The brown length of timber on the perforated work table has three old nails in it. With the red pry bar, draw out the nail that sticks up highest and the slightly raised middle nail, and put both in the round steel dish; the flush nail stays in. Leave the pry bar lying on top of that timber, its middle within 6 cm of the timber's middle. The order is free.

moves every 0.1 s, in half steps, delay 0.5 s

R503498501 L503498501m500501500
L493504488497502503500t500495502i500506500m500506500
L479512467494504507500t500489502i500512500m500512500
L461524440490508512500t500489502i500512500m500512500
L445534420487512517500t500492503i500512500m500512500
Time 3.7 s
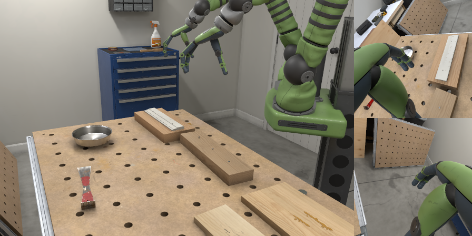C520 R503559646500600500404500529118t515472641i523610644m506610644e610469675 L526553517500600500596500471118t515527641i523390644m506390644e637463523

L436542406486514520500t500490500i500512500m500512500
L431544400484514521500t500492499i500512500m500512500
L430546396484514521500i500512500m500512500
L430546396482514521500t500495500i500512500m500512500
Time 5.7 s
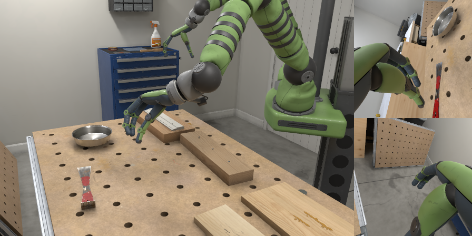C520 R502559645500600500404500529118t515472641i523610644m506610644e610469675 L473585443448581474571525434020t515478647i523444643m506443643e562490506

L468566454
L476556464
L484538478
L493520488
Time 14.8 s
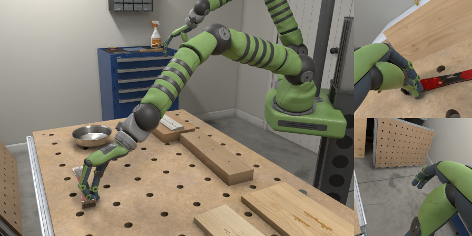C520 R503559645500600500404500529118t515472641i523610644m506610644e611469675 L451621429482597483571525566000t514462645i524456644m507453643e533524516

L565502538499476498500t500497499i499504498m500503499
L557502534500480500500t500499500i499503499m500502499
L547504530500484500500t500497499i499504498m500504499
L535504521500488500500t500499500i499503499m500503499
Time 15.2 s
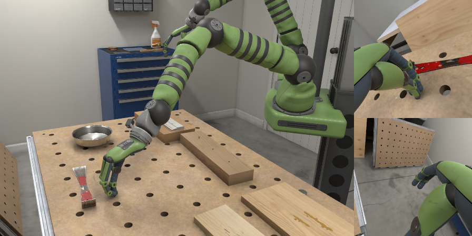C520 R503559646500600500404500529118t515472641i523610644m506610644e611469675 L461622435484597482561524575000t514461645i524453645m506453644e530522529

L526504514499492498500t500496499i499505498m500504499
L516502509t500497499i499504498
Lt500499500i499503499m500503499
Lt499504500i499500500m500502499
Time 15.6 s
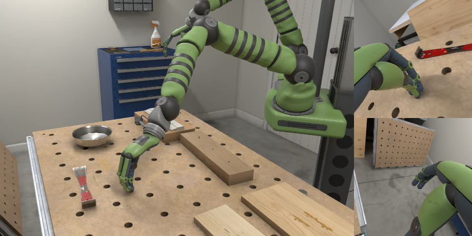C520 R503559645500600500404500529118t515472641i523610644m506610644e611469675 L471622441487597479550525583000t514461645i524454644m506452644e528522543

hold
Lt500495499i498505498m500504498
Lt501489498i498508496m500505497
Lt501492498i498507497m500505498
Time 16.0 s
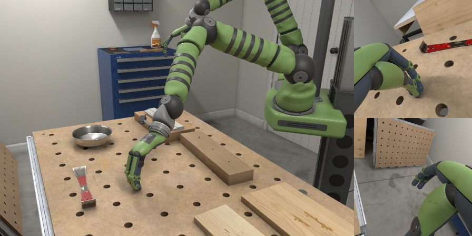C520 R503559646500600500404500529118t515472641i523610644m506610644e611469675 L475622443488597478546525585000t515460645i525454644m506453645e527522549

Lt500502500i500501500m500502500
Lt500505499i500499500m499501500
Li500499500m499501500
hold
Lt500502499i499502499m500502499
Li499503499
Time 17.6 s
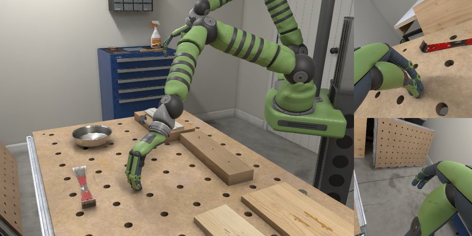C520 R503559646500600500404500529118t515472641i523610644m506610644e611469675 L475622443488597478546525585000t515460645i525453645m505453645e528522549

Lt500499499i499505498m500503499
hold
Lt500502499i499502499
Lt500505499i499500500m501501499
hold
Lt500504500
Lt500502499i499503499m500503499
Lt500499499i499505498
Lt500498499m499503499
Lt500504499i500501500m500501500
Lt500505499m500501500
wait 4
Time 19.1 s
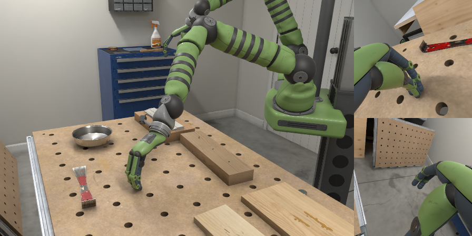C520 R503559646500600500404500529118t515472641i523610644m506610644e610469675 L475622443488597478546525585000t515460645i525453645m505452645e528522549

hold
hold
hold
hold
hold
hold
hold
hold
hold
hold
Lt499505499
hold
Li499502499
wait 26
Li499502499
hold
hold
hold
hold
hold
hold
hold
hold
hold
hold
hold
hold
hold
hold
hold
hold
hold
Li499501499
hold
Li499502499
Lt500501499i499504499m499502499
hold
Lt500503499i499503499m500502499
Lt499506499i500501500m500501500
hold
hold
hold
Lm501501499
hold
hold
Li499502499
hold
hold
hold
hold
hold
Lt499505499
hold
hold
hold
hold
hold
hold
hold
hold
hold
hold
hold
hold
hold
hold
hold
Lt500506499
hold
hold
Lt499505499
hold
L503496501500500500500
L500484500
L495462498500502500500
L470452488500510500500t500503498i499503498m499502499
L438456472502522499500i499503499
L417472460502530499500t499505499i499502500m500501500
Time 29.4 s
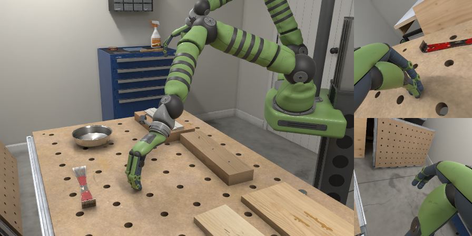C520 R503559646500600500404500529118t515472641i523610644m506610644e611469675 L475622443488597478546525585000t515460645i525453645m505452645e528522549

L411484456500532500500t499507499i500501500
L417490460501530502500
L431494468501524502500
L445492473501520502500
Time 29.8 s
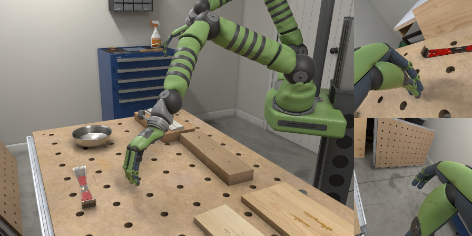C520 R503559646500600500404500529118t515472641i523610644m506610644e611469675 L473617442488597479549524584000t515460645i525453645m505453645e529517547

L459494481501516502500
L464490483499514503500i499502499
L467490485499512503500
L467492485501512502500t499505499
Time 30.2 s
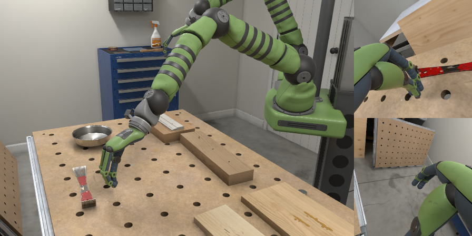C520 R502559645500600500404500529118t515472641i523610644m506610644e611469675 L458615436486597482563523574000t515460645i525453645m505453645e534514527

L467494485501512502500m500502499
L459496481501514502500
L447496479501518502500
L444502474500520500500
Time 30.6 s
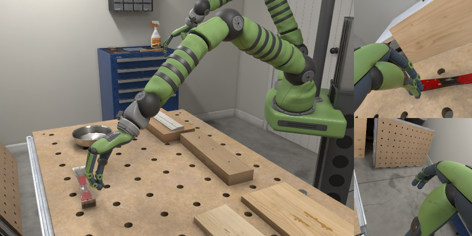C520 R503559645500600500404500529118t515472641i523610644m506610644e611469675 L450614432484597483569523568000t515461645i525453645m505453645e542514507

L454516474501518502500
L468532482501514502500i499502499
L484540491t499504499
L493536498
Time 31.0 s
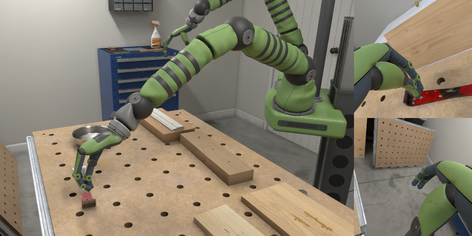C520 R503559645500600500404500529118t515472641i523610644m506610644e611469675 L443614429482597484574524563000t514461645i525453645m505453645e548519494

L500522500
hold
hold
hold
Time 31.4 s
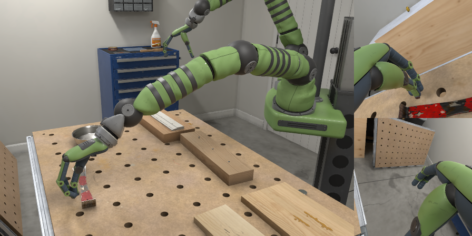C520 R503559645500600500404500529118t515472641i523610644m506610644e611469675 L435619425481597487580523555000t514461645i524453645m505453645e549539483

hold
hold
L503500503
hold
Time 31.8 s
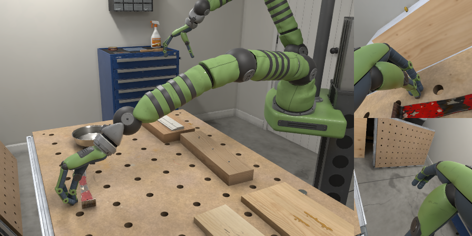C520 R503559645500600500404500529118t515472641i523610644m506610644e611469675 L435622424480597487580524555000t514461645i524453645m505453645e549542483

hold
L501500504t500503499i499503499
Lt500501499m500502499
Li499504498
Lt500503499i499502499
L503500503t500505499m500501499
hold
Lt500503499m500502499
Lt500500498i499504498m500503499
hold
Lt500506499i500501500m500501500
Lt499507499
L503500501
L503502503
hold
L508502505
L512500509
L517500511
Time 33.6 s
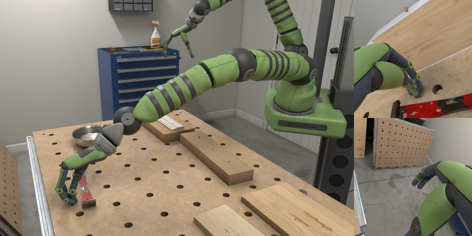C520 R503559646500600500404500529118t515472641i523610644m506610644e611469675 L435622425480597487580524555000t514460645i525453645m505452645e549541483

L519500512
L522502513500496500500
L525500516500492500500
L529500521500490500500
L534502524500488500500t500507499
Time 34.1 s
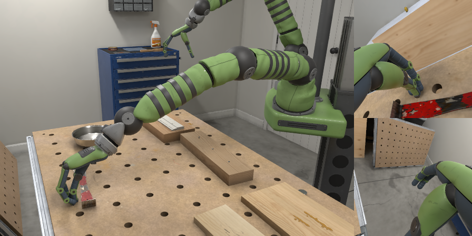C520 R503559645500600500404500529118t515472641i523610644m506610644e611469675 L436622425480597487580524555000t514459645i525453645m505452645e549540483

L539502526499486498500t500506499i499502499
L540504534502486499500t500505500m501502499
L541504542504484499500
L552500530501482497500t500505500i499503499m501503499
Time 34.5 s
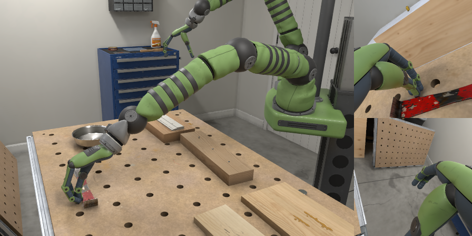C520 R503559645500600500404500529118t515472641i523610644m506610644e611469675 L439622427480597486579524557000t514459645i525453645m505452645e549534485

L556500524499480498500
L556500520497482499500t500504500
L551502524497484499500
L545502524497486499500
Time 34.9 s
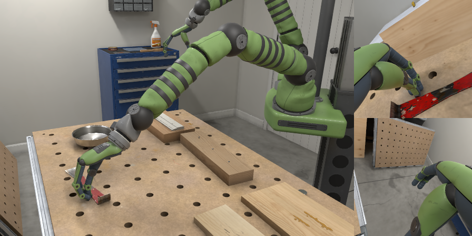C520 R503559646500600500404500529118t515472641i523610644m506610644e611469675 L444622431481597485574524562000t515459645i524452645m505452645e544524497

L541502523499486498500t500502500m500503498
L535502521500488500500
L530502519
L522502513499494498500
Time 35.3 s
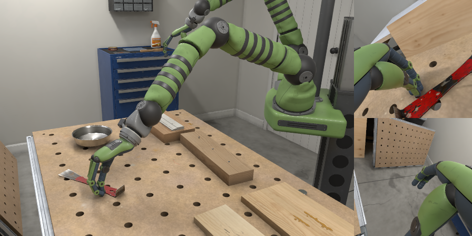C520 R502559646500600500404500529118t515472641i523610644m506610644e610469675 L452622435483597484568524570000t515460645i524453645m506453645e533521519

hold
hold
L504502505500500500500
hold
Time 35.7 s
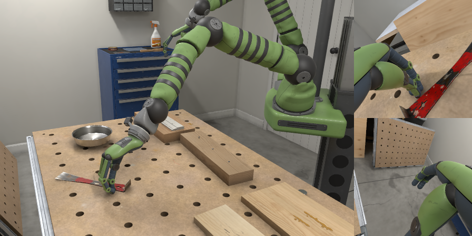C520 R503559645500600500404500529118t515472641i523610644m506610644e611469675 L458622439484597482562524574000t515460645i524453645m506453645e530521531

hold
Lt500503500m500502499
hold
hold
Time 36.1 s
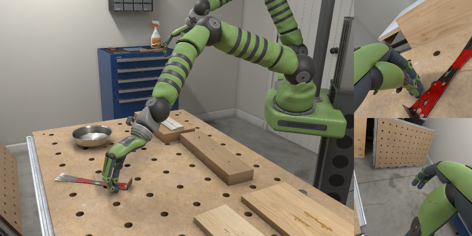C520 R503559646500600500404500529118t515472641i523610644m506610644e611469675 L460622440485597481561524576000t515460645i524453645m506453645e529521534

L503502503
hold
hold
Lm499501500
hold
Li500502499
hold
hold
hold
Lm500502499
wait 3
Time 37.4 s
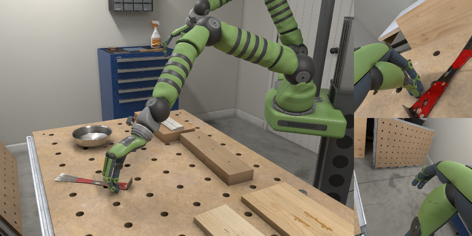C520 R503559646500600500404500529118t515472641i523610644m506610644e611469675 L460622440485597481561524576000t515460645i525453645m506453645e529521535

hold
hold
hold
hold
hold
Lm501502499
hold
Lt500503499
hold
Lt500504499
hold
Lm499502499
hold
hold
Li499501499
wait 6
Li500502500
hold
hold
hold
hold
hold
Li499502499
hold
hold
hold
hold
hold
Lm501502499
hold
hold
hold
Lt500505499
hold
Lm499501499
hold
Li500501499
hold
hold
hold
hold
hold
Lm501502499
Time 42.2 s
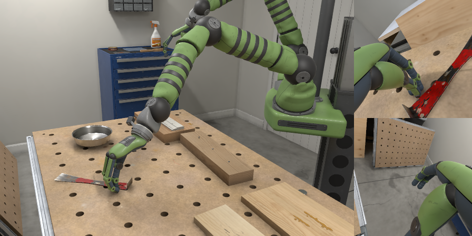C520 R503559646500600500404500529118t515472641i523610644m506610644e610469675 L460622440485597481561524576000t516459645i526452645m506453645e529521534

hold
Li499502500
Lm500502499
hold
Li499502499
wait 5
Lt500506499
hold
L503496501
L503480501500502500500t500508499i500500499m499500500
L505460502498506501500t500513500i501495500m499495500
L510448503496518501500t500517500i501491500m500490500
L517450505494532502500t500516500i500491500
L520462503492540503500t499511499i499494499m500494499
L522474502492544503500i498498499m500498499
L522482501491546503500t499504499
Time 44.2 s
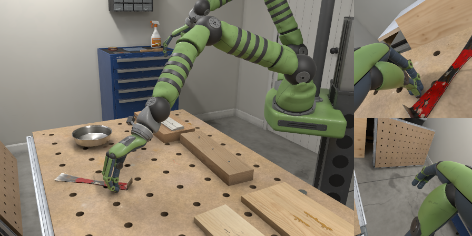C520 R502559645500600500404500529118t515472641i523610644m506610644e611469675 L460620440485597482562524575000t516462645i525450645m505452645e530519534

L523484500491546503500e501504480
L523488500490546502500t499504500i500501500
L523490500492546501500i500501500
L522494502492546501500
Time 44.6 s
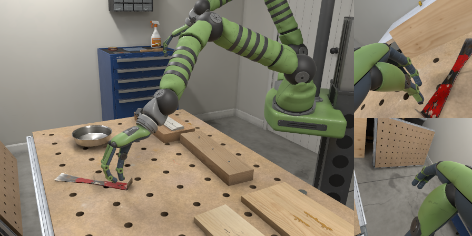C520 R503559646500600500404500529118t515472641i523610644m506610644e611469675 L462613440481596481573527562015t516472646i525442644m505443644e530517537

L522494501492546503500t499501500i499501500m501501500
L523496500492546503500
L523496500492546503500
L522496502492546503500
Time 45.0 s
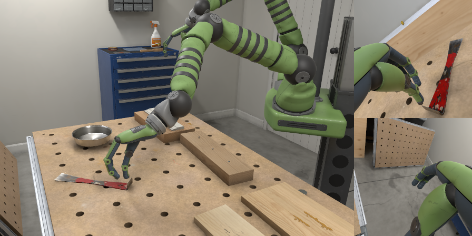C520 R503559645500600500404500529118t515472641i523610644m506610644e611469675 L465611440475595482587530539016t516473646i524442644m506442644e530518535

L522496501492546503500
L522496501492546503500
L521496499492544501500
L517498500494534502500e503522467
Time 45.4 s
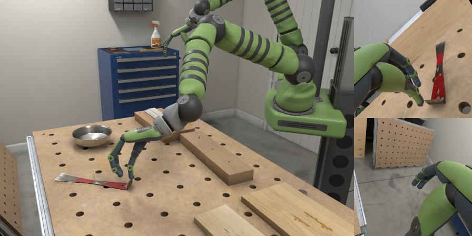C520 R503559645500600500404500529118t515472641i523610644m506610644e611469675 L468611440470594485594532513017t515475646i523443644m506443644e531519529

Le499518481
L507498502500508500500
L504496500500502500500
hold
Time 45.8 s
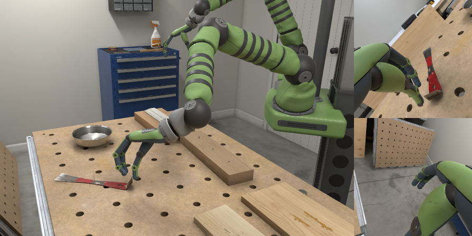C520 R503559645500600500404500529118t515472641i523610644m506610644e611469675 L471611440465593489593534486017t515475646i523443644m507443644e532522521

L503496501
L500502504
L495516515
L489532523
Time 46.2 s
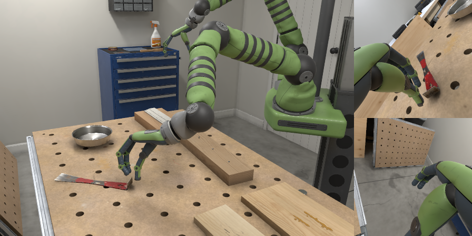C520 R503559646500600500404500529118t515472641i523610644m506610644e611469675 L473611440463593492591533474017t515475646i523443644m507443644e533524517

L488542526
L489544521
L492540514
L496530506
hold
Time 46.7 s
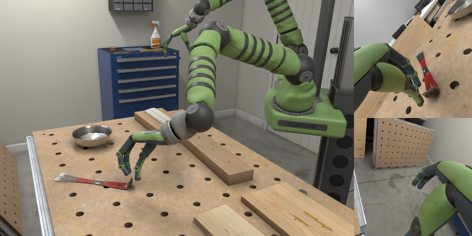C520 R503559645500600500404500529118t515472641i523610644m506610644e610469675 L472612441463593492591534474017t515475646i523443644m507443644e532525517

hold
hold
L500506500t500499500i500502500m500501500
Lt500495500i500506500m500505500
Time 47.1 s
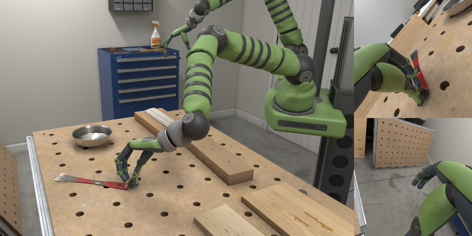C520 R503559645500600500404500529118t515472641i523610644m506610644e611469675 L470620444463593492591534474017t515475646i523443644m507443644e531529518

hold
L501506502t501495500i500506500m500505500
Lt501495500i500506500m500505500
Lt501495500i500506500m500505500
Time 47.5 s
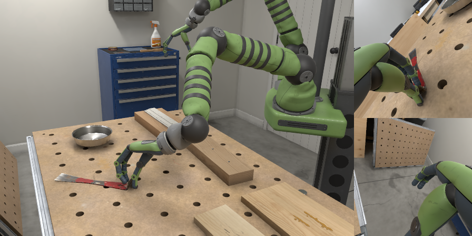C520 R503559646500600500404500529118t515472641i523610644m506610644e610469675 L470620445463593491591533474016t515475646i523443644m507443644e531529518

Lt501495499i500500499m500506499
Lt501492500i498506497m499502499
Lt502480498i497513493m499505496
Lt503469495i495520490m499509494
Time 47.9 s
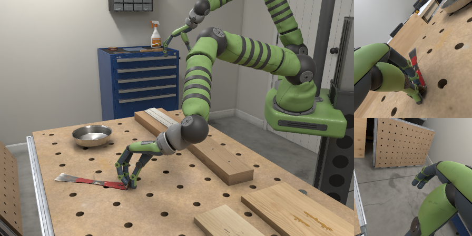C520 R503559645500600500404500529118t515472641i523610644m506610644e610469675 L470621444463593491591533474005t514470646i523451645m507450644e531529518

Lt504467495
L502484506499500492500t504467495i495521490m499511495
L505462509496498478500i498521489e496478536
L514438516492494467500m500512494e495458557
L527422522491490463500i495520489e497448573
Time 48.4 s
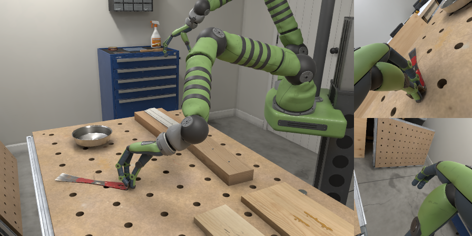C520 R503559645500600500404500529118t515472641i523610644m506610644e610469675 L470621444463593491591533474000t513467646i523453644m506452643e531529518

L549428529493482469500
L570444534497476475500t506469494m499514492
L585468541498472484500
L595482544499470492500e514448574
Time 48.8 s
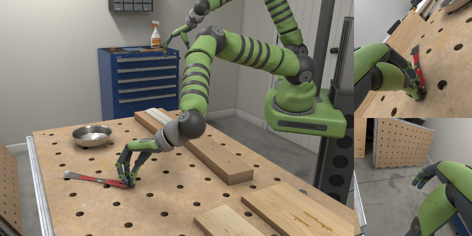C520 R502559645500600500404500529118t515472641i523610644m506610644e610469675 L470619445470595490593527474000t512465646i523454644m505451645e531528519

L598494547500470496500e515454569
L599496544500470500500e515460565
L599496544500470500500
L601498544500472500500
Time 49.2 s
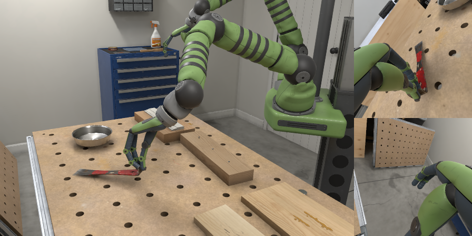C520 R503559646500600500404500529118t515472641i523610644m506610644e611469675 L479608450489598485598509484000t511465646i520454644m507451645e531518532

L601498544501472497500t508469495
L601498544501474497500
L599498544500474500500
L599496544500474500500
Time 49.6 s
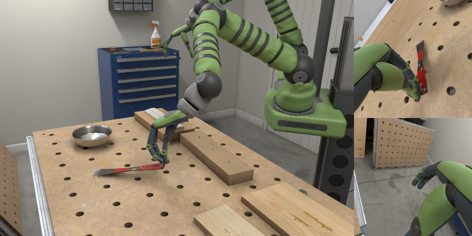C520 R503559645500600500404500529118t515472641i523610644m506610644e611469675 L496607457493598483600507501000t511465646i520454644m508451645e533509544

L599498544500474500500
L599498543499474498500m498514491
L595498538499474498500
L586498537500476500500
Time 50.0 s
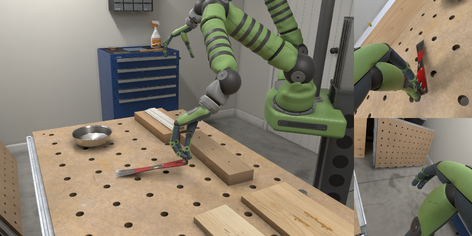C520 R503559645500600500404500529118t515472641i523610644m506610644e610469675 L515607465497598482598507519000t512465646i520454644m508451645e538502555

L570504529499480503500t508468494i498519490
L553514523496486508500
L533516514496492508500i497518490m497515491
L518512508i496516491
